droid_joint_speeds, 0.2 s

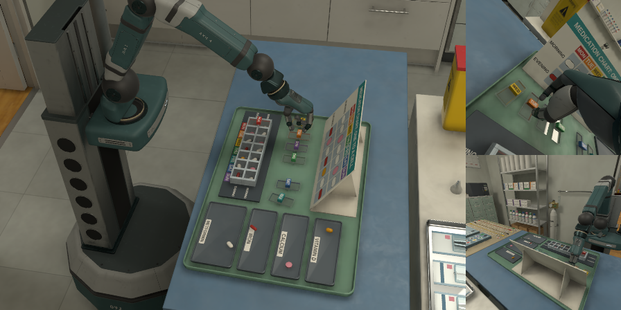R joints 4 16 108 19 -4, 616 -25 44, 0 -4 -100, 100 -1 0, 11, tips 15 28 125, 15 65 125, 7 43 74. Torso joints 481. Base. Camera 780 -1377 1275, -19 69 -70, 97 23 -3

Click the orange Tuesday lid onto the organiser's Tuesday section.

[-0.02, 0.11, 0.00, -0.12, 0.00, 0.89, 0.000, 0.000, 0.000, 0.000, 0.000, 0.000, 0.000, 0.000, 0.000, 0.000, 0.000, 0.000, 0.00]
